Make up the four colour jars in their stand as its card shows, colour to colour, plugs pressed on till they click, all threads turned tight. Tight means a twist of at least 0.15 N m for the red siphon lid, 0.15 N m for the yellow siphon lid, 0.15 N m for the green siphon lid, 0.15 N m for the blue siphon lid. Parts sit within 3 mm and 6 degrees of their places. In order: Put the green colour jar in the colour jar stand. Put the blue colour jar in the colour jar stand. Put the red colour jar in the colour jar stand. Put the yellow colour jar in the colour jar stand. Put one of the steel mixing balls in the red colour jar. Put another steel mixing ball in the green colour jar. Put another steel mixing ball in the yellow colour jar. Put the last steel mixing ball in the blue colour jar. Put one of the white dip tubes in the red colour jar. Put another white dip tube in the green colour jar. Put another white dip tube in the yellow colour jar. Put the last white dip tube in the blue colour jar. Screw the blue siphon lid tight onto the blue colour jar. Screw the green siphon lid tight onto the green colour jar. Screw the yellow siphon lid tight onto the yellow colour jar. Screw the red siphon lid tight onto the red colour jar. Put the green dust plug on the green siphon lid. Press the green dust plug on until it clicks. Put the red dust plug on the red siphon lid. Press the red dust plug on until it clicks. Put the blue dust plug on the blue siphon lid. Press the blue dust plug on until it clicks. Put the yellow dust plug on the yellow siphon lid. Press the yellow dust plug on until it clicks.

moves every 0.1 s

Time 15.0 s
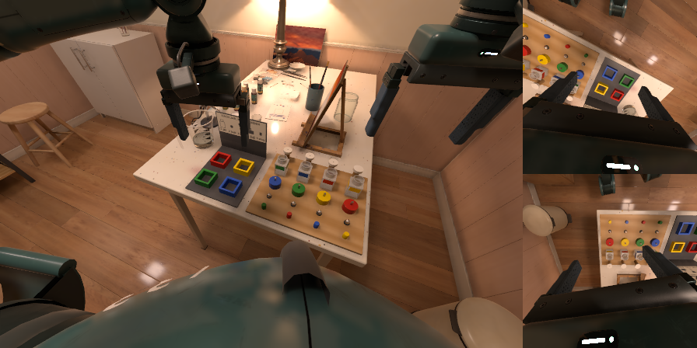C548 R555544316499600500401499515110e616501271 L477556329500600500401500514110e405514310

hold
B500501499
B501505498
B502510495
B503515493
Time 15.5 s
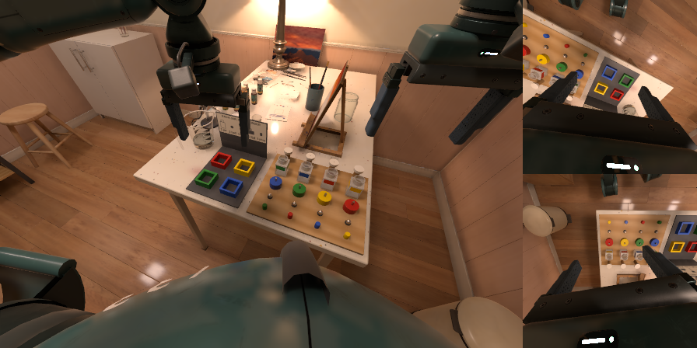C548 R555544316499600500401499515110e615501271 L476556329500600500401500514110e404514311

B504519490
B505523488
B506527486
B507531485
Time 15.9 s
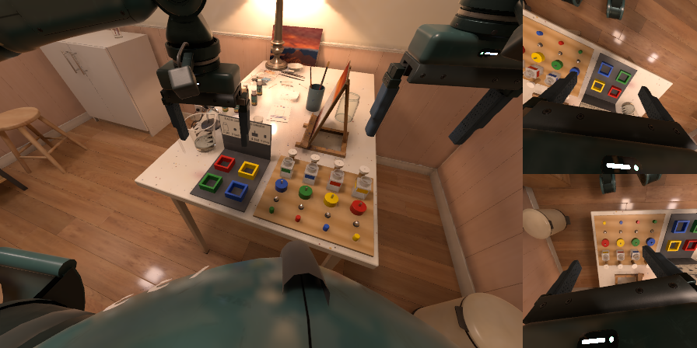C548 R555544316499600500401499515110e614501271 L477556329500600500401500514110e404514311

B507534483
B508536482
B508538481
B509539480
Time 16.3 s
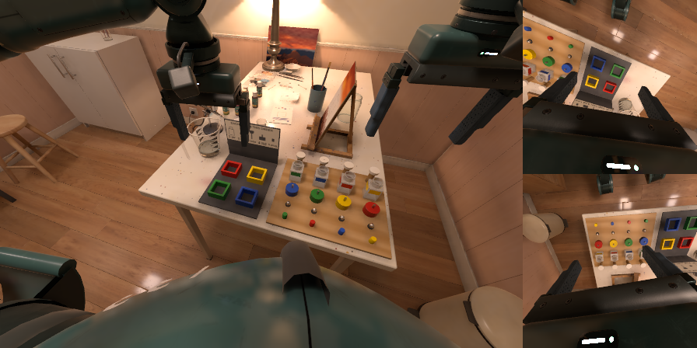C548 R555544316499600500401499515110e616501271 L477556329500600500401500514110e405514310

B509539480
B508538480
B508537481
B508537481
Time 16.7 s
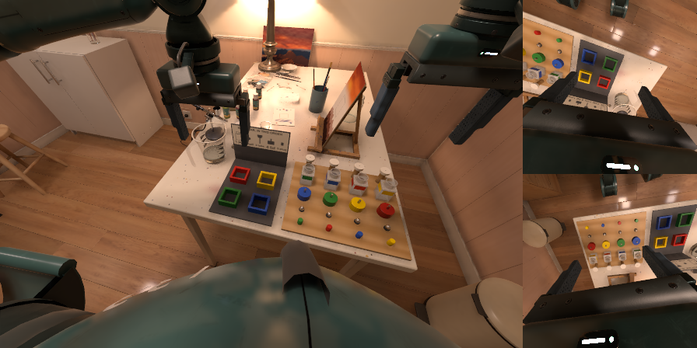C548 R555544316499600500401499515110e614501271 L477556329500600500401500514110e404514312

B508535483
B507532484
B506528486
B505525487
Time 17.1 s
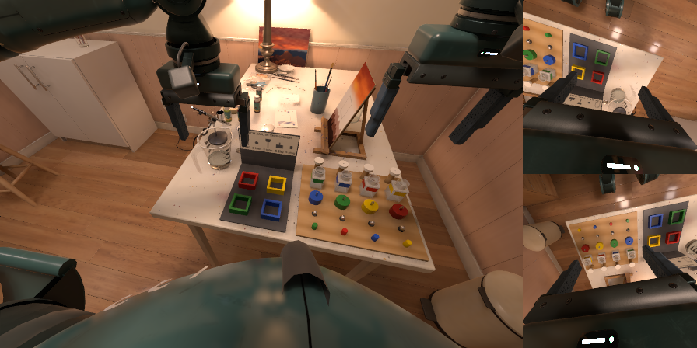C548 R555544316499600500401499515110e616501271 L477556329500600500401500514110e405514310

B504521489
B503517491
B503511494
B502506497
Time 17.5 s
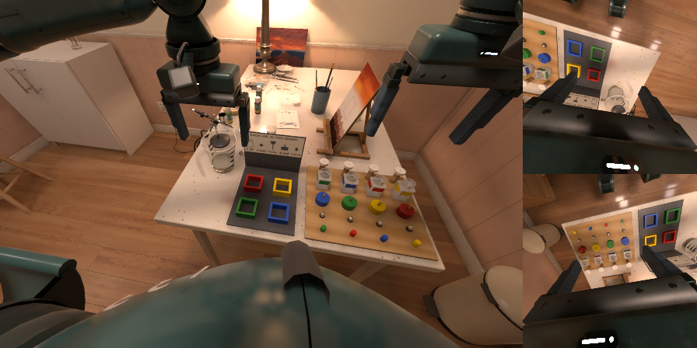C548 R555544316499600500401499515110e615501271 L477556329500600500401500514110e405514311

hold
hold
hold
hold
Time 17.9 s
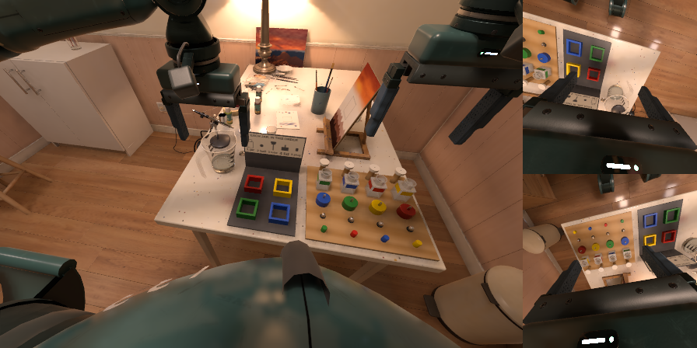C548 R555544316499600500401499515110e616501271 L477556329500600500401500514110e405514310

R499507506500500500460 L491500502
R497516513500500500460 L482500503
R495527521500500500460 L476500504
R494534528500500500460 L474500504
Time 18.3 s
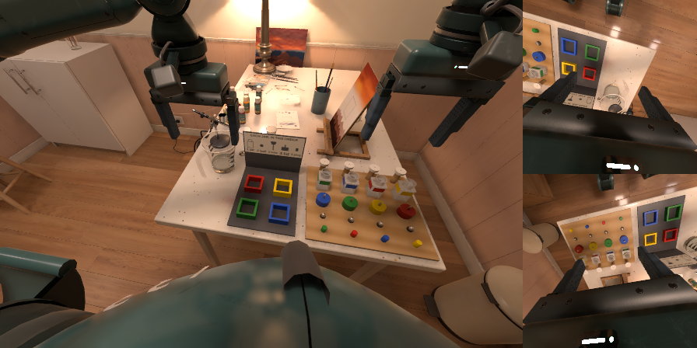C548 R554550320499600500401499515091e614504275 L471556330500600500401500514110e400516308

R494538531 L472500505
R493540533e487512523 L469500505
R493540533 L467500505
R493540533 L466500506
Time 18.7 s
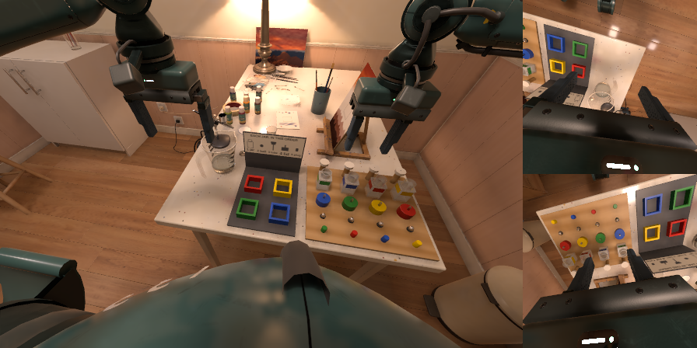C548 R551565332499600500401499514060e609509284 L460557332500600500401500514110e391519301

R493541533 L466500506
R493541534500501500500 L468500506
R493540532 L470500505
R494537530 L473500505
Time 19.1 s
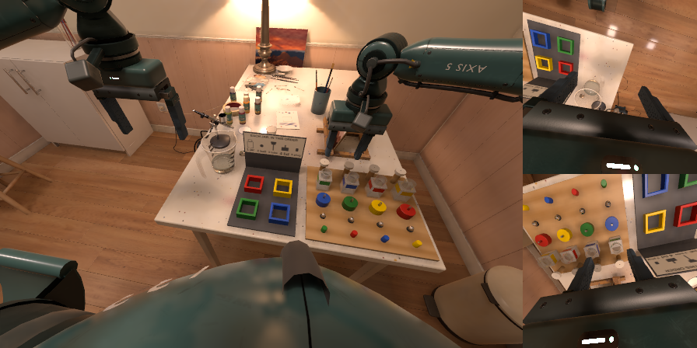C548 R548584347500600499401500515060e601518294 L444557334501600500401501514110e384523294

R495529523 L475500504
R497520517501500500500 L479500503
R499510509 L487500502
hold
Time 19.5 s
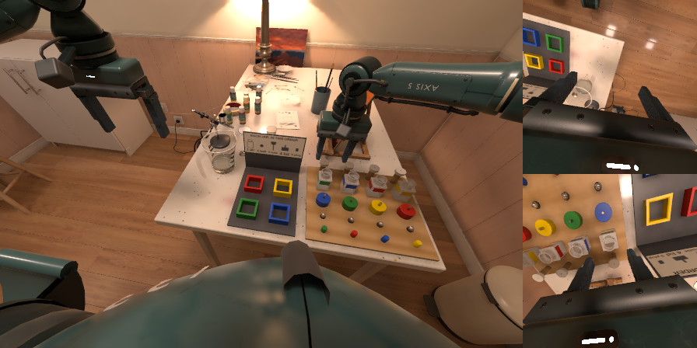C548 R546593354500600500401500515060e596524299 L436557335501600500401501514110e381525289

R500500500
hold
R500501499 L500500500
R500508496
R499516494e502503499
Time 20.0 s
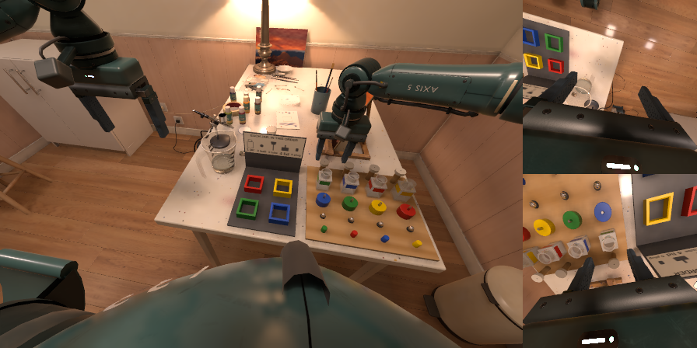C548 R546594354500600500401500515060e596524299 L436557335500600500401500514110e381525289

R499522494500501500500 Le500497499
R499524496
R500525498
R500525500500500500489
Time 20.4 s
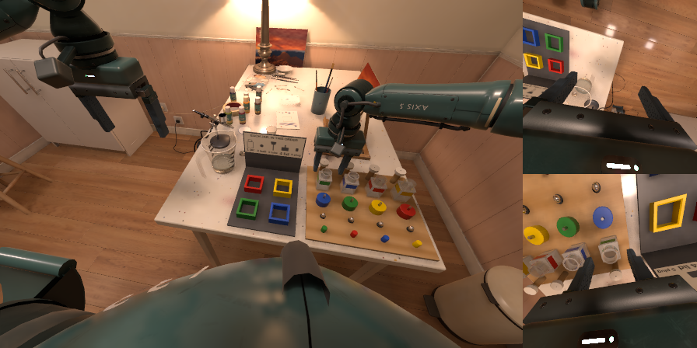C548 R546603352500600500401500516060e596528299 L436557335501600500401500514110e381524289

R500524500
R500523500
R500516500
R500508500
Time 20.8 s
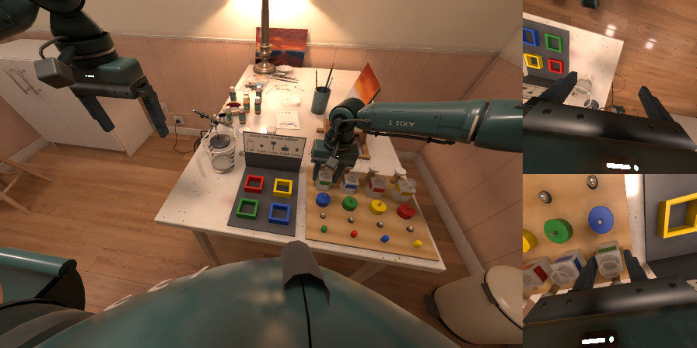C548 R546612352500600500401500516049e595533300 L436557335500600500401500514110e381524289

hold
hold
R499500500500500500484
hold
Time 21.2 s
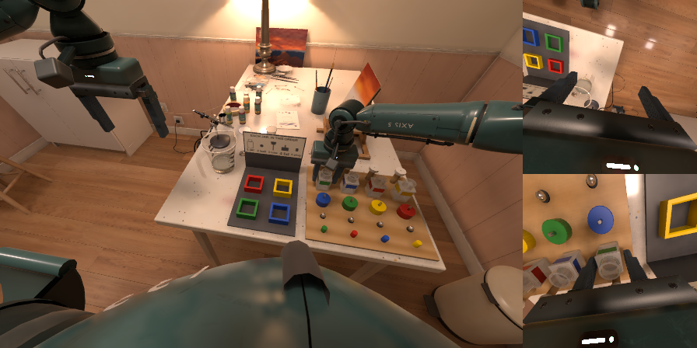C548 R546613352500600500401500516049e595533300 L436557335500600500401500514110e381524289

hold
hold
R500499500
R500495500
